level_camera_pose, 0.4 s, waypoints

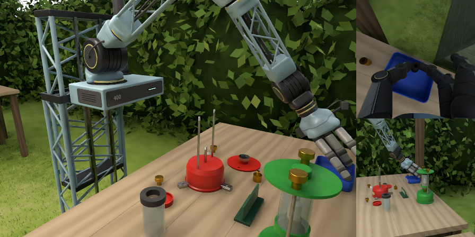R 511 352 692, 58 76 -29, -28 -15 -95, 15, tips 0 -21 176, 30 95 177, 0 18 178, -30 94 176. Camera 426, 0 31 95, 100 0 0
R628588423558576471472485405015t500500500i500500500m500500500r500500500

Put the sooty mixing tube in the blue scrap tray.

R628589423558576471472485405000t500509497i500500499m500487495
